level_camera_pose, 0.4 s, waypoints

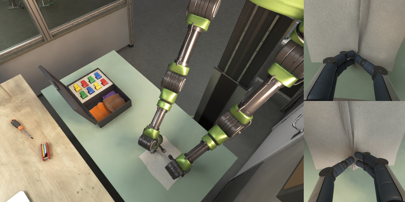R 55 1218 450, 0 100 -1, -72 -1 -69, 0, tips 0 -8 143, 12 9 145, -12 9 145. L 190 1217 309, -1 100 -1, 72 1 69, 0, tips 0 9 146, 12 -7 147, -12 -7 147. Base. Camera 2084, 2 83 55, 100 -3 0
R514805362500600499428499431000t500500500i500500500m500500500 L547804327499600499572501569000t500500500i500500500m500500500 B500500500

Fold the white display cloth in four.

R514805362499600499428498431000t500502500i500498499m500497499 L548805327498600499572502569000t500492498i500507498m500508498
